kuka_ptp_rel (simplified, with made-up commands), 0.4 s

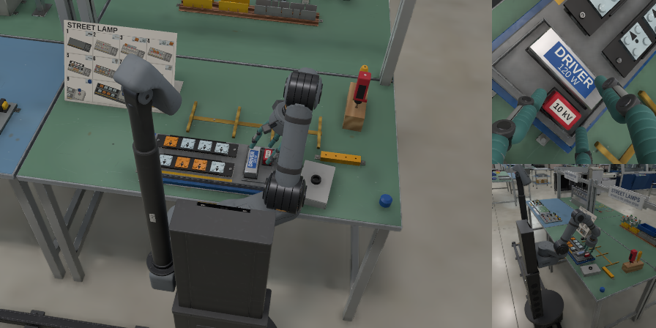R joints 56 -51 21 120 17 53 -42, 455 -45 87, 0 37 -93, -1 93 37, 71. Torso joints 687. Base. Camera -782 -119 1453, 65 7 -76, 15 -99 3

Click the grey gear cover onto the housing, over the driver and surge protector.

PTP_REL {A1 1.66, A2 3.36, A3 -6.35, A4 0.32, A5 -13.36, A6 4.53, A7 6.58}
GRIP(47.4)
